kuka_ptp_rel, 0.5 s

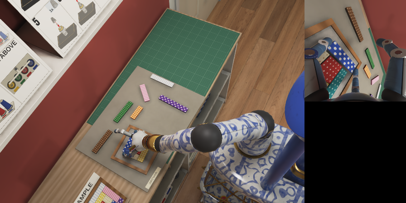R joints -65 46 -34 121 29 -26 74, 575 233 64, 81 3 -58, 34 -84 42, 118, tips 0 -69 146, 56 32 147, -58 35 147. Torso joints 511. Base. Camera 60 632 1447, 31 -39 -86, -87 -49 -9

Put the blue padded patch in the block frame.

PTP_REL {A1 1.47, A2 0.23, A3 1.48, A4 0.40, A5 -3.34, A6 -1.89, A7 3.87}
GRIP(116.4)
